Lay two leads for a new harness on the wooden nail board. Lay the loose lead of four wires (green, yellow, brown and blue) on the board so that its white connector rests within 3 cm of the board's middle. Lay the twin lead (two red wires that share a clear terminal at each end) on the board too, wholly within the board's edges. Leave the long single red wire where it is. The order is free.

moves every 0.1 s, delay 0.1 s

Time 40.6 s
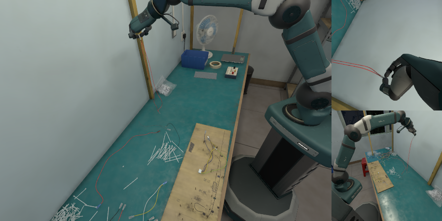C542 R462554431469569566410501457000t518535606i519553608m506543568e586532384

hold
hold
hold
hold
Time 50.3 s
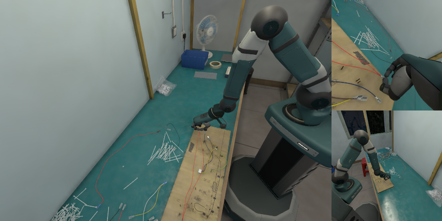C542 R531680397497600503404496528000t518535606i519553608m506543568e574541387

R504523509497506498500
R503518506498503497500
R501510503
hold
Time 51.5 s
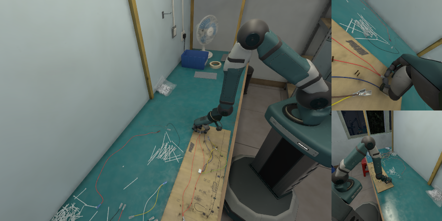C542 R533690401500600497408501539000t518535606i519553608m506543568e568550392

hold
hold
hold
hold
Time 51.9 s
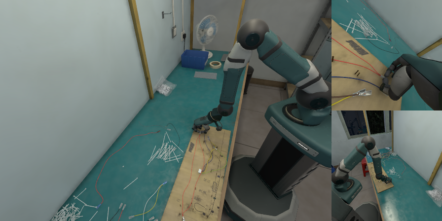C542 R533690401500600497408501539000t518535606i519553608m506543568e568550392

hold
hold
hold
Rt501501500i500498499
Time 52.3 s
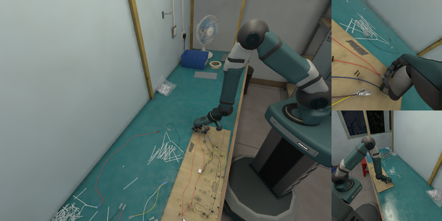C542 R533690401500600497408501539000t518535606i519553608m506543568e568550392

Rt500501500i500499500
Rt500498500i500502500
Rt500496500i500504500
Rt500494500i499510500m500500501
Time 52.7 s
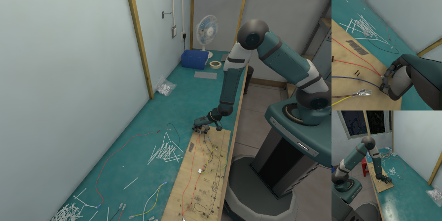C542 R533690401500600497408501539000t518534607i519553608m506543568e568550392

Rt500498500m500500503
Rm500500504
Ri499502500m500500504
R500497500
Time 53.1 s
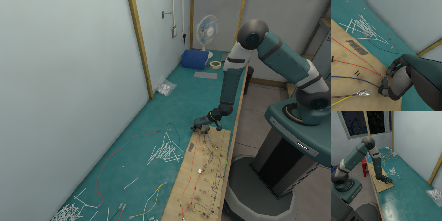C542 R533690401500600497408501539008t518530606i518562608m506543571e568550392

R500491500m500500502
R500482500
R498471501501500501500
R494464503502500504500t499490500i499509500
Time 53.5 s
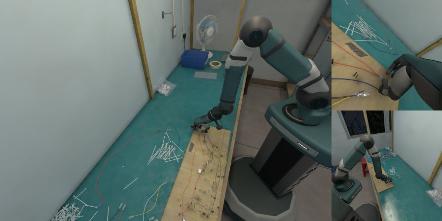C542 R533687401499600497408501539007t518531606i518563608m506543574e571547391

R488462506503500508500t498487501i498513500
R483466508505500512500t498489500
R479471510506500514500t499495500
R478476510506500515500
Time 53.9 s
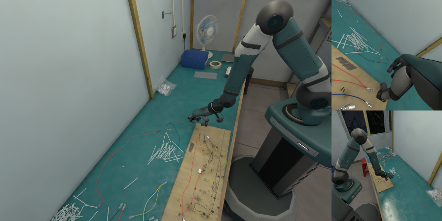C542 R528672403489599501408489538024t516520607i516574608m506543574e580537388

R478479510507500516500
R478480511507500516500
R478480511507500516500
R478480510507500515500
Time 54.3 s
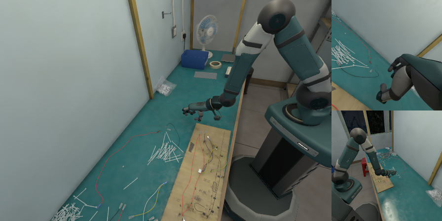C542 R518662408467594510414466537026t516518607i516576608m506543574e580537388

R479481510506500514500
R481484509505500512500
R486489506504500510500
R492493504503500506500
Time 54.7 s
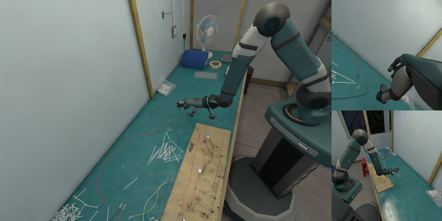C542 R508654412449584517422446533026t516518607i516576608m506543574e578539389

R497497502
R499499501501500501500
hold
hold
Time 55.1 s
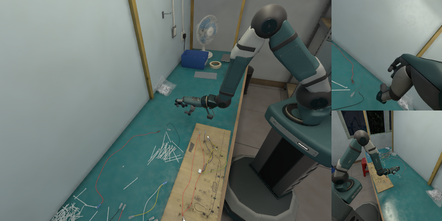C542 R506652413444581519426441532026t516518607i516576608m506543574e577540390

hold
hold
hold
hold
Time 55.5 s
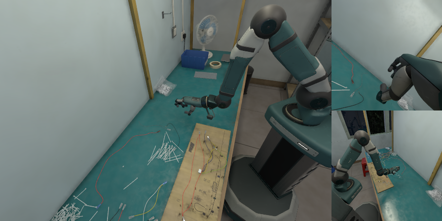C542 R506652413444581519426441532026t516518607i516576608m506543574e576540390

hold
hold
hold
hold
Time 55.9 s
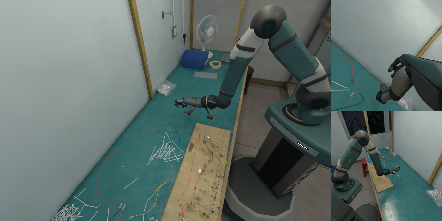C542 R506652413444581519426441532026t516518607i516576608m506543574e576540390

done
